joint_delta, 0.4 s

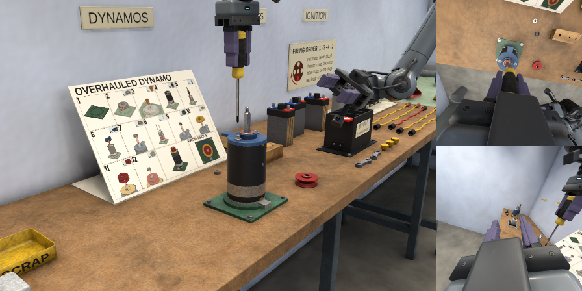R joints 27 6 -102 27 55 63 45, 389 57 276, 11 98 15, 85 -18 50, 44. L joints 30 -6 -13 65 9 -96 -5, 582 128 331, -2 1 -100, -18 -98 -1, 30. Torso joints 774. Base. Camera 143 942 427, 49 -82 -30, -86 -52 -1

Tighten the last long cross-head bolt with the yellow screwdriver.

L512500478480729499794470 B500500500
